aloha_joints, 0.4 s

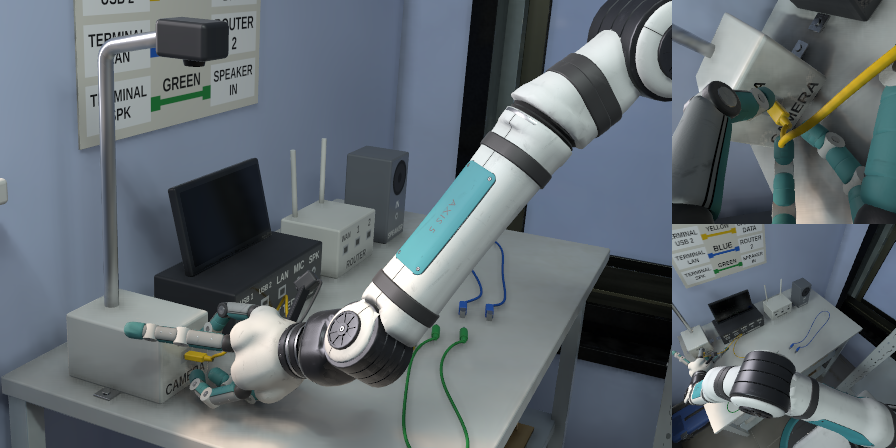R joints -46 56 87 -103 51 -24, 701 382 898, 90 -16 -40, -33 33 -89, 30, tips 0 -26 149, 110 -36 132, 13 18 146, -13 18 146, -113 -37 129. Torso joints 669. Camera 127 1145 1376, 45 -84 -30, -87 -49 5
[-0.795, 0.979, 1.519, -1.804, 0.893, -0.417, 0.19, 0.000, -0.026, 0.149, 0.110, -0.036, 0.132, 0.013, 0.018, 0.146, -0.013, 0.018, 0.146, -0.113, -0.037, 0.129, 0.669]

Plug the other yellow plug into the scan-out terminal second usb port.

[-0.897, 0.899, 1.673, -1.757, 0.963, -0.340, 0.17, 0.000, -0.022, 0.147, 0.114, -0.037, 0.128, 0.013, 0.018, 0.146, -0.013, 0.018, 0.146, -0.113, -0.037, 0.129, 0.669]
